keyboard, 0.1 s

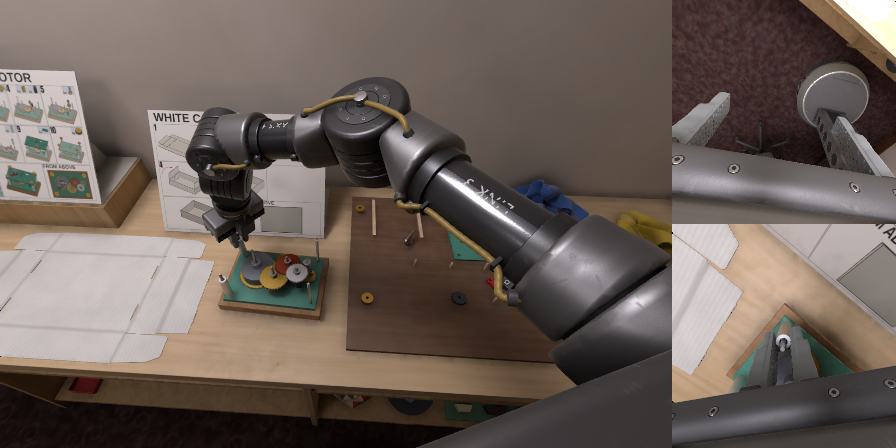R -215 557 453, -15 98 14, 69 0 72, 15. L -510 339 23, 0 100 0, 96 0 29, 110. Base. Head -17 48. Camera 651, 0 75 67, 100 0 0

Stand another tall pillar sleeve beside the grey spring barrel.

R> z14
